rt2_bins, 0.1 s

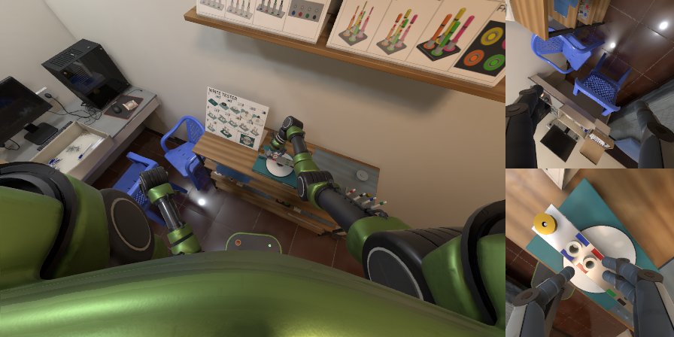R 613 -87 136, 3 -4 -100, 51 -86 5, 39, tips 0 -31 146, 12 25 146, -12 25 147. L 328 462 224, 42 39 -82, -90 5 -44, 126, tips 0 75 145, 12 -74 147, -12 -74 147. Base. Camera 97 6 989, 44 4 -90, 8 -100 0

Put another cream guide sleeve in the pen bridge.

0 117 116 131 128 130 106 190 128 126 130 128 130 129 128 131 129 128 128 128 128 128 128 0 128 128 128 128 128 128 128 128 128 128 128 128
